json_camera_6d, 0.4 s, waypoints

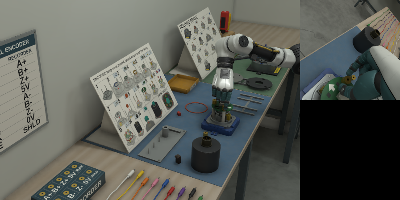R 288 17 1448, -1 88 47, -18 46 -87, 10, tips 20 29 124, 16 64 126, 7 43 66, -10 42 59, -22 41 54. Base. Camera 797, 0 -89 -46
{"arm": {"position": [0.288, 0.017, 1.448], "rotation": [0.983, 0.091, -0.158, -0.182, 0.465, -0.866], "gripper": 0.010, "thumb": [0.020, 0.029, 0.124], "index": [0.016, 0.064, 0.126], "middle": [0.007, 0.043, 0.066], "ring": [-0.010, 0.042, 0.059], "little": [-0.022, 0.041, 0.054]}, "base": [0.000, 0.000, 0.000]}

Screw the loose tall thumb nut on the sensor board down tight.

{"arm": {"position": [0.285, 0.021, 1.449], "rotation": [0.981, -0.088, 0.171, 0.193, 0.457, -0.868], "gripper": 0.010, "thumb": [0.014, 0.029, 0.124], "index": [0.016, 0.064, 0.126], "middle": [0.007, 0.043, 0.069], "ring": [-0.010, 0.041, 0.061], "little": [-0.022, 0.040, 0.056]}, "base": [0.000, 0.000, 0.000]}
